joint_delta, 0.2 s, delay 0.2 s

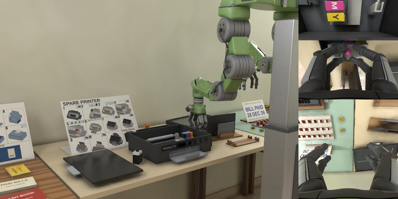R joints 29 -10 84 38 120 149 1, 468 -408 286, 0 0 -100, 0 100 0, 99, tips 19 -58 146, 18 58 146, -18 57 147, -18 -57 146. L joints -20 -21 54 62 39 -116 -123, 425 70 86, -1 0 -100, 100 -3 -1, 13, tips 18 18 143, 18 -12 141, -18 -12 141, -18 12 141. Torso joints 822. Base. Camera -897 1309 567, 81 -55 -17, -56 -83 0

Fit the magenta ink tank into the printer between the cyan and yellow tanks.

R499504496498500499502499t500499500i500500500m500500500r500500500 L502505498496501500498537t500518504i500480505m500480505r500522507 B500500500
